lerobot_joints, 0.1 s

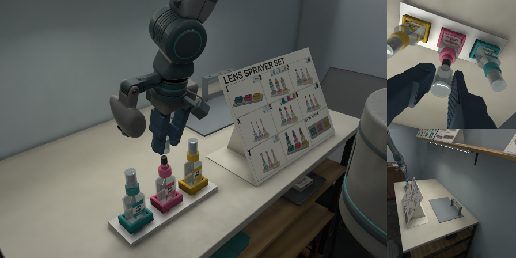R joints -44 40 112 -32 20 74, 456 351 179, 26 0 -97, 0 100 0, 22. Torso joints 321. Base. Camera 3 714 532, 61 -63 -48, -72 -70 -1
{"j1.pos": -44.1, "j2.pos": 40.0, "j3.pos": 112.2, "j4.pos": -32.3, "j5.pos": 19.7, "j6.pos": 73.9, "grip.pos": 25, "t1.pos": 321.5, "forward.pos": 0.0, "left.pos": 0.0, "turn_left.pos": 0.0}

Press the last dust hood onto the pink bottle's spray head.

{"j1.pos": -44.1, "j2.pos": 40.3, "j3.pos": 112.1, "j4.pos": -32.7, "j5.pos": 19.5, "j6.pos": 74.3, "grip.pos": 15, "t1.pos": 321.5, "forward.pos": 0.2, "left.pos": 0.0, "turn_left.pos": 0.0}
